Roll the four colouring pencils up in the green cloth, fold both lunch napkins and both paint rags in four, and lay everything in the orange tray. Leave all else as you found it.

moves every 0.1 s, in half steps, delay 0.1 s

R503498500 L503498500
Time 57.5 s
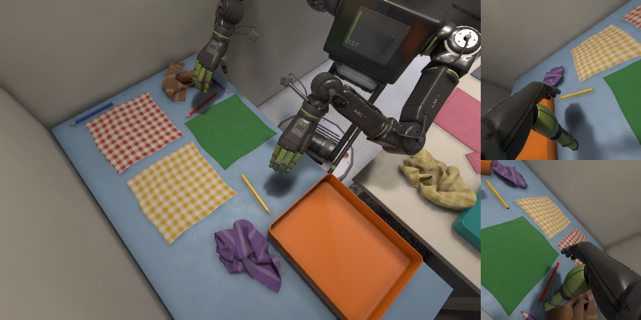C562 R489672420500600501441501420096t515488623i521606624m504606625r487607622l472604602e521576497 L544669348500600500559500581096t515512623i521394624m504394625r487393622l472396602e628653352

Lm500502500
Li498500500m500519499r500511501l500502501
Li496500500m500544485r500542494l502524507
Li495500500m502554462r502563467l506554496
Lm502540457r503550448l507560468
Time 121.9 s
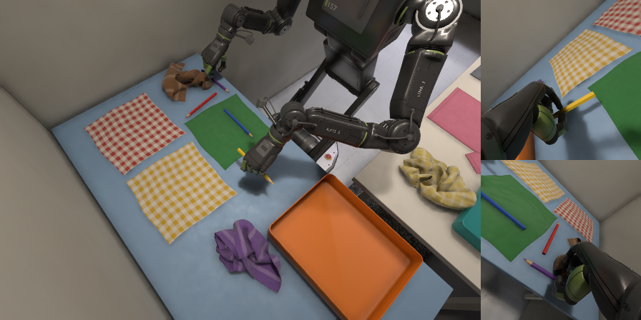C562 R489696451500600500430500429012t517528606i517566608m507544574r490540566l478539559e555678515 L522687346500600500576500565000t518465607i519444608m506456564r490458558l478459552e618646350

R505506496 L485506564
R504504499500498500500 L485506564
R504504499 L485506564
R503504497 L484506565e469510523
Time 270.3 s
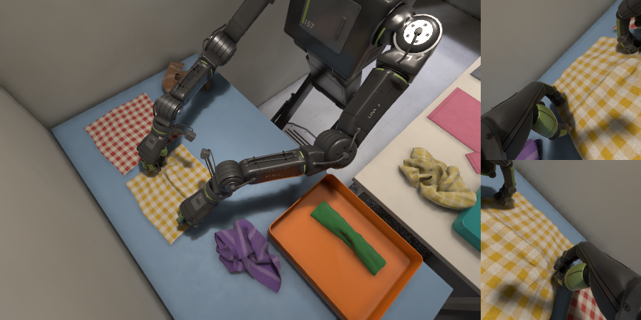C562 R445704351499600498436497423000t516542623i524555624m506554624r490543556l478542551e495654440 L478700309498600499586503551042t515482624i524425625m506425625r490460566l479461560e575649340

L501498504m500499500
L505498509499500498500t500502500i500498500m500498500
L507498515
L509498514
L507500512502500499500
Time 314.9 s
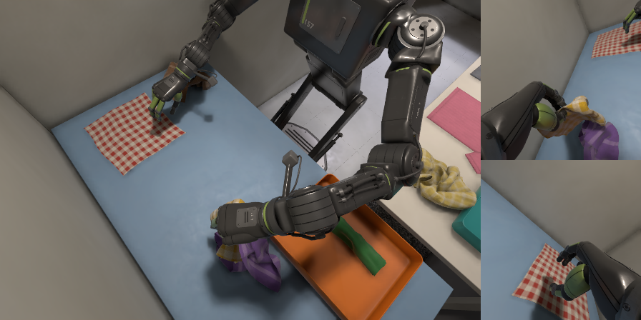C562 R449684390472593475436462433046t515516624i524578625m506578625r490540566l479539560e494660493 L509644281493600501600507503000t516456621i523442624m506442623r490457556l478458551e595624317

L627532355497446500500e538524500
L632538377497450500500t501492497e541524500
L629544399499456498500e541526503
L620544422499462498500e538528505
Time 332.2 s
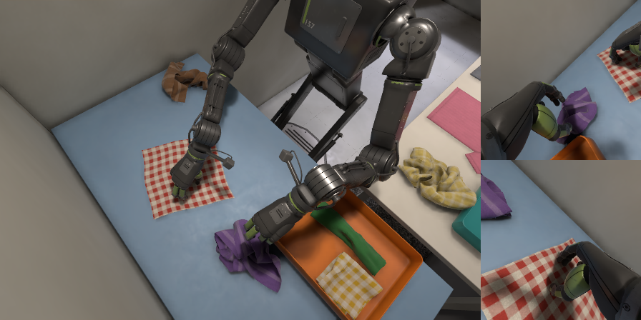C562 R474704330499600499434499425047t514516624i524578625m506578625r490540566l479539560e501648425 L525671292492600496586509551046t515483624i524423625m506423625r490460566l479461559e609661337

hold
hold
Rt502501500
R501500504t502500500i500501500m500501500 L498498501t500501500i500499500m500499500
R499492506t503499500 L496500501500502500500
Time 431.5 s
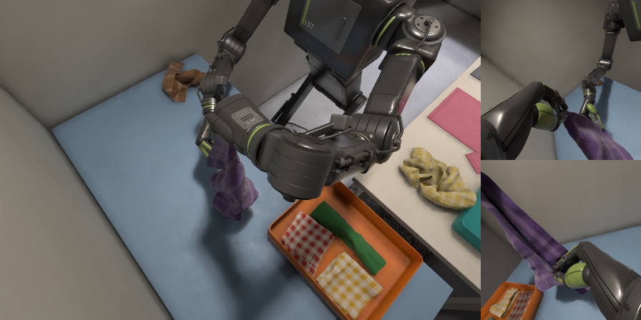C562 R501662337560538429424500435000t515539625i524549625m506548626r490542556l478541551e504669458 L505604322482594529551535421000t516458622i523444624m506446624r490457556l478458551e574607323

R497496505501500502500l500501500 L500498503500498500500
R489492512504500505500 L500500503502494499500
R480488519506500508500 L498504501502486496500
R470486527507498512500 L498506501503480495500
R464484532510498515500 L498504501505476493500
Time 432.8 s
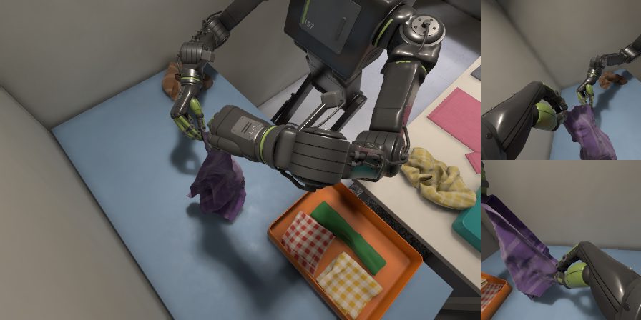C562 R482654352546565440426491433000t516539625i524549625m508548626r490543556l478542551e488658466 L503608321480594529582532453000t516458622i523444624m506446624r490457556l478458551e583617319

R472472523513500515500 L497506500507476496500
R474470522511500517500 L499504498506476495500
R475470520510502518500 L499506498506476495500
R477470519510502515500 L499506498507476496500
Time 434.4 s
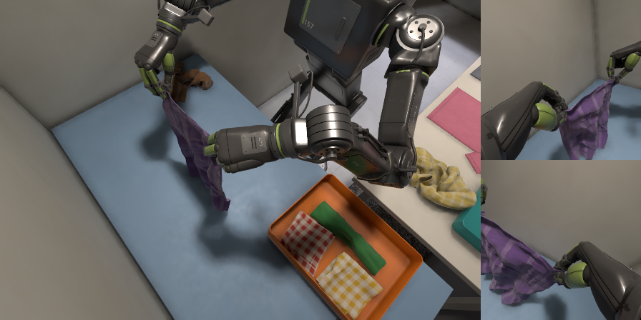C562 R461627364504594467430478431000t516539625i524550626m508548626r490543556l478542551e471630460 L499615318463588531591528530000t516458622i524445624m506446624r490457556l478458551e596630318

R490460503508504516500 L500506497508476501500t502487495m500505498
R491464502510504515500 L500506497506478501500i497509497
R494472502507502512500 L500504500504482499500
R497482503504500507500 L501502502503488500500t502488495i497510496
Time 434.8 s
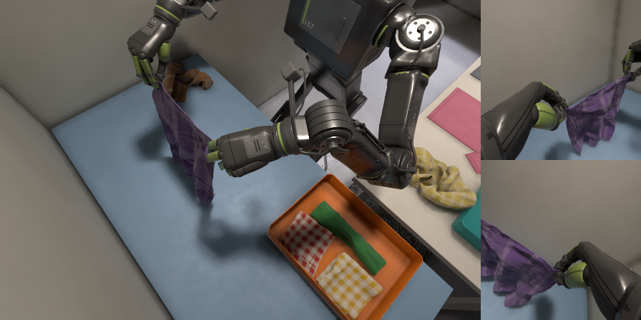C562 R458619365492596474432475431000t516539625i524550626m508548626r490543556l478542551e469623456 L498617317457586529584527547000t515455622i524444625m506449623r490457556l478458551e597632319

R498492504 Lt502487495
R500496503
hold
Li498511496m500505497
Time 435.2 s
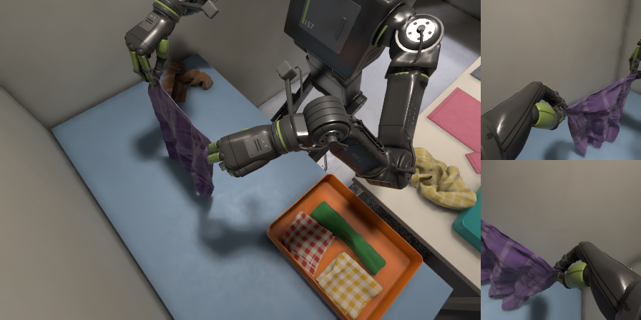C562 R457617365488596475432474431000t516539625i524550626m508548626r490543556l478542551e469621455 L498617318455585527581526552000t515455622i523443625m506449623r490457556l478458551e597633319

R501498502500500500500
hold
hold
R501498504
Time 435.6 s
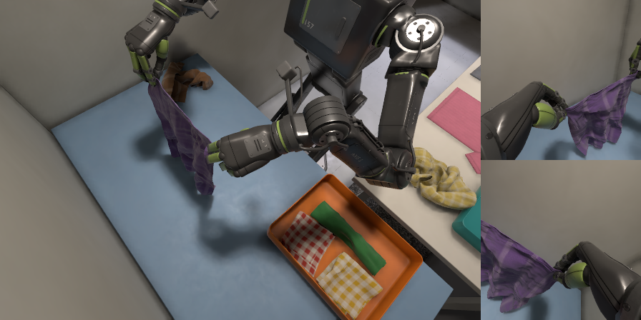C562 R457617365488596476432474431000t516539625i524550626m508548626r490543556l478542551e469621455 L498617317455585527581526552000t516455622i524444626m506449623r490457556l478458551e597633319

hold
hold
hold
hold
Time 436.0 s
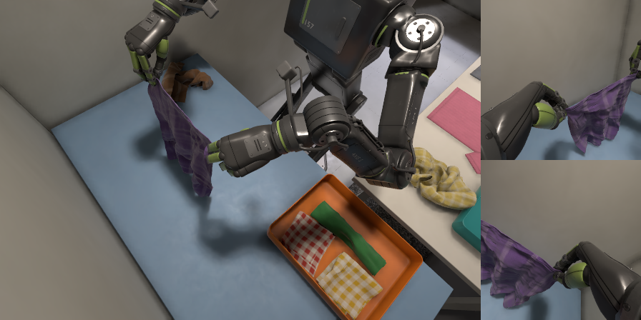C562 R457617365488596476432474431000t516539625i524550626m508548626r490543556l478542551e469621455 L498617317455585527581526552000t516455622i524444626m506449623r490457556l478458551e597633319

hold
hold
hold
hold
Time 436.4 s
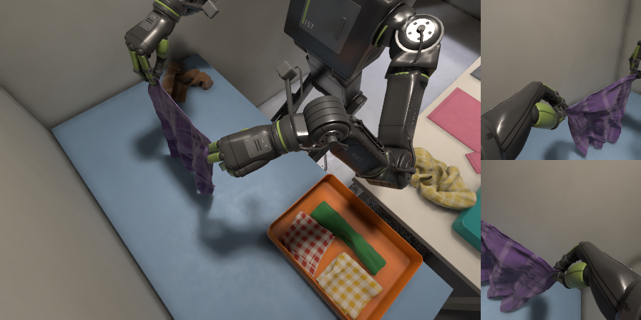C562 R457617365488596476432474431000t516539625i524550626m508548626r490543556l478542551e469621455 L498617317455585527581526552000t516455622i524444626m506449623r490457556l478458551e597633319

hold
hold
hold
hold
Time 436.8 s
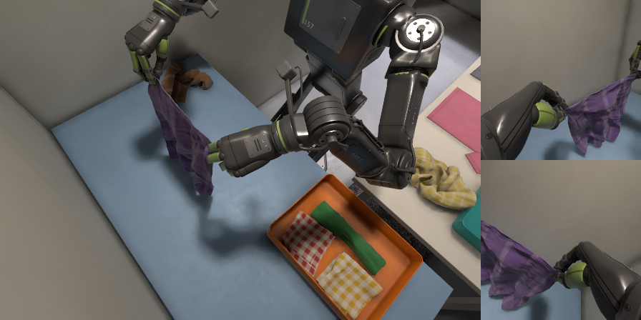C562 R457617365488596476432474431000t516539625i524550626m508548626r490543556l478542551e469621455 L498617317455585527581526552000t516455622i524444626m506449623r490457556l478458551e597633319

hold
hold
Re505512493
Re515530477
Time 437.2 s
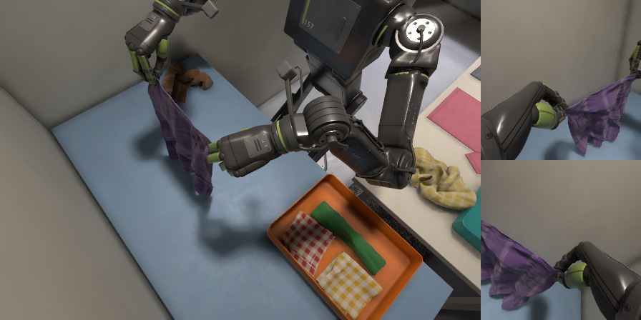C562 R457617365488596476432474431000t516539625i524550626m508548626r490543556l478542551e469621455 L498617317455585527581526552000t516455622i524444626m506449623r490457556l478458551e597633319

Re522540469
Re523540468
Re518530478
hold
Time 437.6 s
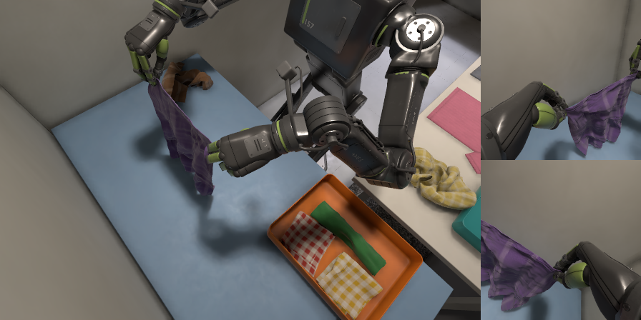C562 R457617365488596475432474431000t516539625i524550626m508548626r490543556l478542551e473628449 L498617317455585527581526552000t516455622i524444626m506449623r490457556l478458551e597633319

hold
hold
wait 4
R500498503
R498498501 L500498497
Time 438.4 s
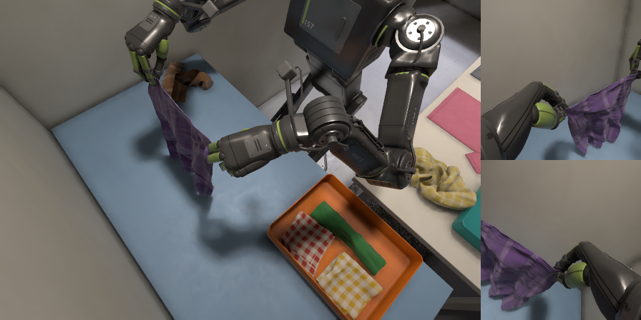C562 R457617365488596476432474431000t516539625i524550626m508548626r490543556l478542551e474630448 L498617317455585527581526552000t516455622i524444626m506449623r490457556l478458551e597633319

R492498494498500501500 L494498492498500501500
R483498486495500504500 L485496484497500503500
R473498476494500505500 L474496475497500505500
R465498469494500505500 L466496465495500507500
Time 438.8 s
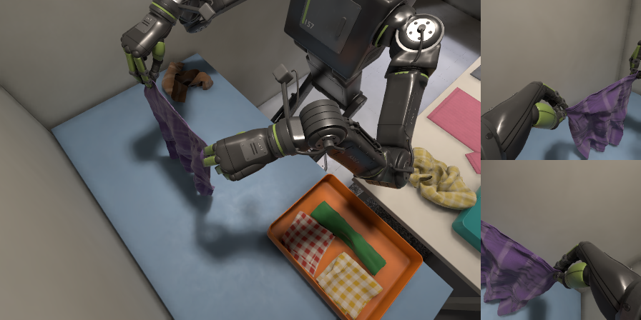C562 R455617362487596474433472431000t516539625i524550626m508548626r490543556l478542551e474629447 L495617315454585526581528552000t516455622i524444626m506449623r490457556l478458551e596633319

R462496466492500506500 L464496465495500507500
R462496464492500506500 L464496465494500508500
R464496465492500506500 L464496465494500508500
R465498467494500508500 L465496464494500508500i498511496
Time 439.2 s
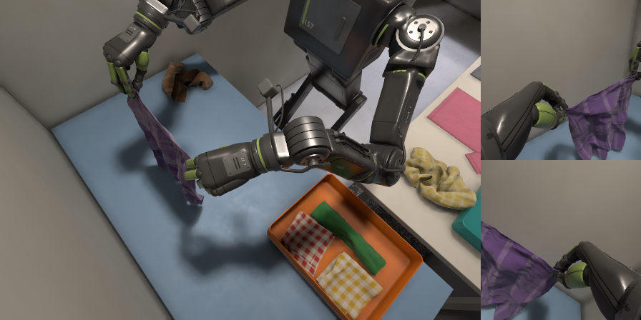C562 R446617354483594470434466433000t516539625i524550626m508548626r490543556l478542551e475628444 L486617307449583524579534551000t516455622i524444626m506449623r490457556l478458551e591632321

R468502467492500506500 L468500467494500508500
R474510472494500505500 L476508473
R496522493497500503500 L498520494
R521532514500500497500 L521530514502500496500t501487494
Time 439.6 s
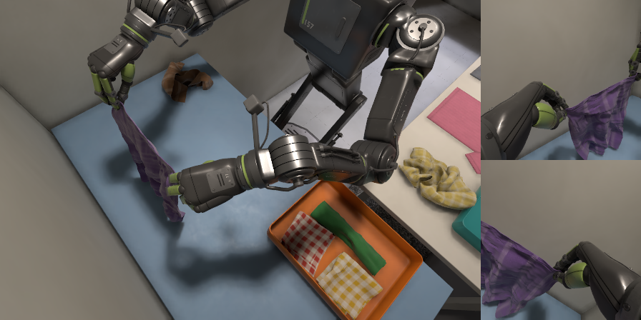C562 R440619347479592467435462434000t516539625i524550626m508548626r490543556l478542551e476627441 L480618300446581522578538550000t516455622i524444626m506449623r490457556l478458551e586630322

R533534522503500495500 L533534522503500495500
R533532525505500496500 L534532526503502495500
R533532527505500496500 L534530526503500495500
R534530529506500495500 L534528529503500495500
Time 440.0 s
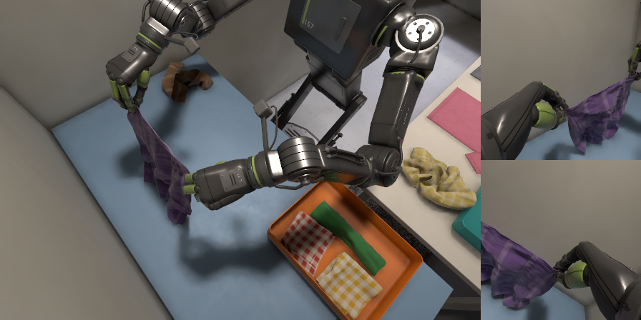C562 R446627351482593469434465433000t516539625i524550626m508548626r490543556l478542551e477633444 L487626305449583524579534551000t516455622i524444626m506449623r490457556l478458551e592636322

R535528531503500495500 L535526531503500495500
R534526532503500495500 L535524531503502495500
R534526532505500496500 L535524531503502495500
R535524531505498496500e501516523 L535526533503500495500
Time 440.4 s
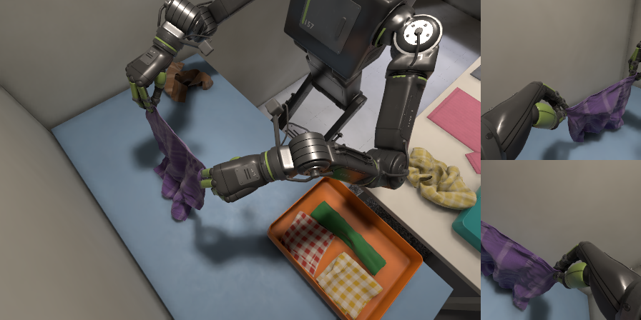C562 R454633358485595472433470432000t516539625i524550626m508548626r490543556l478542551e478639449 L494633311452584526580530551000t516455622i524444626m506449623r490457556l478458551e600641322

R535524531505498496500 L537526532503500495500
R534526532505500496500 L535524531503500495500
R534526532503500495500 L535524531503500495500
R534526532505500496500 L534526532503500495500
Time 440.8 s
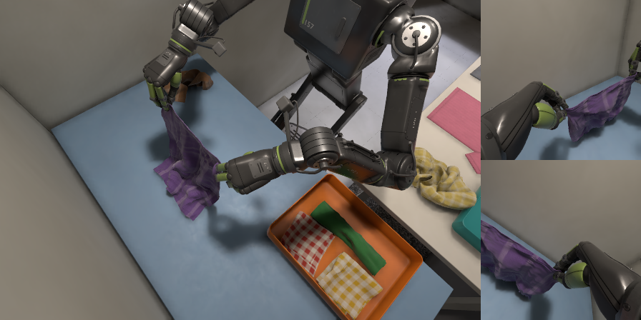C562 R462639364488596475432473431000t516539625i524550626m508548626r490543556l478542551e479644455 L502639318455585527581526552000t516455622i524444626m506449623r490457556l478458551e607645323

R535528531505500496500 L534526529502500496500
R534528529505500496500 L534526529502502496500
R533528530506500495500 L534528532503502495500
R533528530505500493500 L534528532503500495500
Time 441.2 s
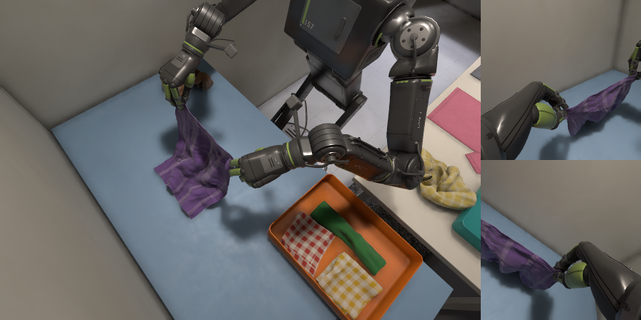C562 R470646371490597478432478431000t516539625i524550626m508548626r490543556l478542551e481649459 L510645324458586529582522553000t516455622i524444626m506449623r490457556l478458551e615648325

R533528530503500495500 L534528529503500495500
R533528530505500496500 L534526529503500495500
R534528529505500496500 L534526529503500495500
R534528529505500496500 L533528530503500495500
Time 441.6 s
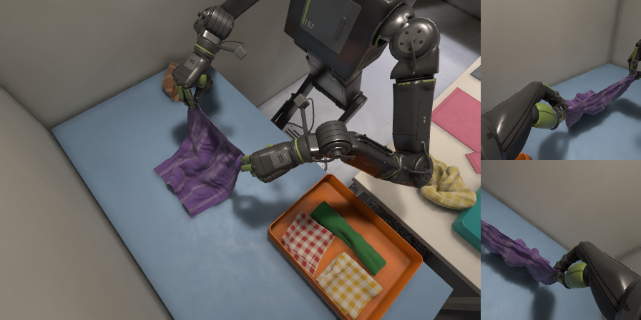C562 R477653377494598482431483430000t516539625i524550626m508548626r490543556l478542551e483653464 L517652331461587531583518553000t516455622i524444626m506449623r490457556l478458551e623650327

R534530532505500496500 L534528532503502495500
R533528530505498496500 L533526530503502495500
R526520523 L526520523e528496506
R517514517502500496500 L518514516500500497500
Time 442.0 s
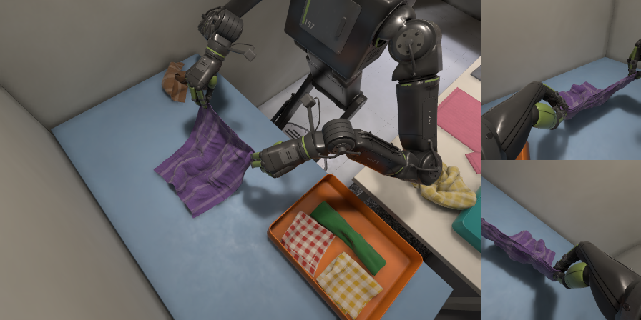C562 R484659383497599484431486429000t516539625i524550626m508548626r490543556l478542551e486657469 L524658337465587534584513553000t516455622i524444626m506449623r490457556l478458551e631652330

R508506509 L510506510
R503500503500500500500
hold
hold
L501498502
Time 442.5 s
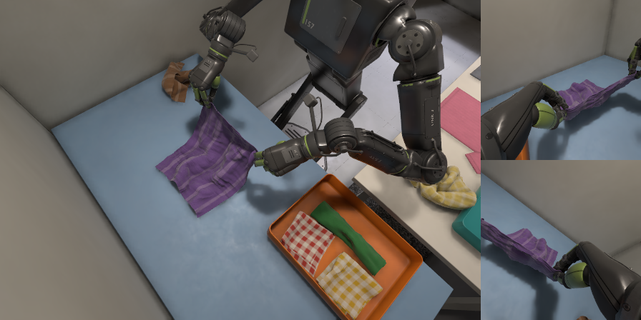C562 R486661385498599485430488429000t516539625i524550626m508548626r490543556l478542551e488658471 L526660338465588534584512553000t516455622i524444626m506449623r490457556l478458551e634651330

hold
hold
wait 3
B499500500
B491500500
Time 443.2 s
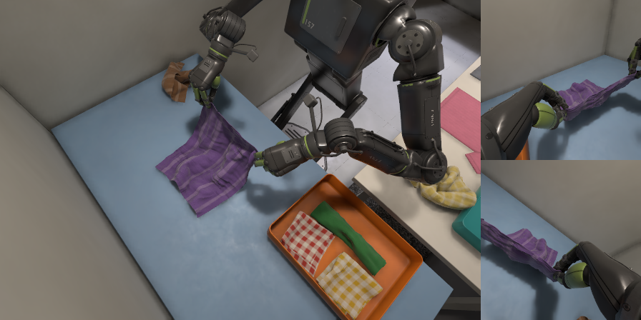C562 R486661385498599485431487429000t516539625i524550626m508548626r490543556l478542551e488658471 L526660338466588534584512553000t516455622i524444626m506449623r490457556l478458551e634651330

B476500500
B461500500
B451500500
B448500500
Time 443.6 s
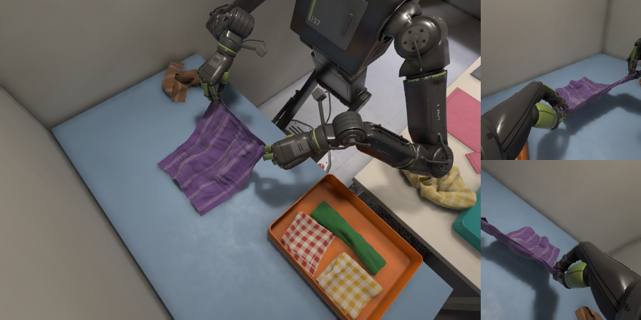C562 R495661392498599485431488429000t516539625i524550626m508548626r490543556l478542551e495658477 L535660346466588534584512553000t516455622i524444626m506449623r490457556l478458551e641651336

B452500500
B461500500
B476500500
L491504495502500499500
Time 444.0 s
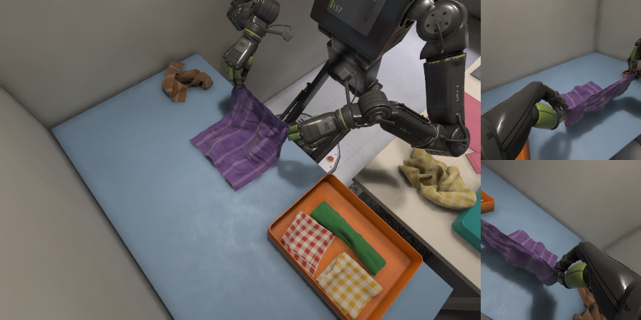C562 R511660406497599485431487429000t516539625i524550626m508548626r490543556l478542551e511658491 L551659360465588533584513553000t516455622i524444626m506449623r490457556l478458551e657651350

hold
L493502495
hold
hold
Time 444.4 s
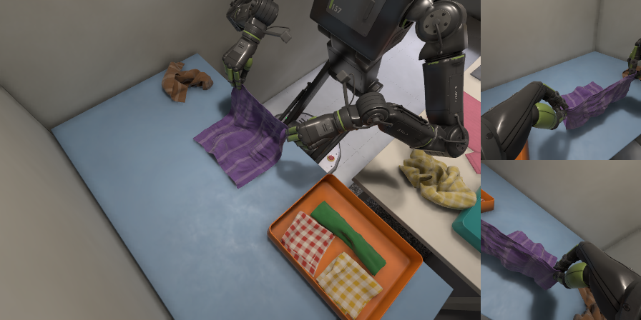C562 R510661405498599485430488429000t516539625i524550626m508548626r490543556l478542551e512658492 L549660358466587534584512553000t516455622i524444626m506449623r490457556l478458551e658651351

hold
hold
hold
hold
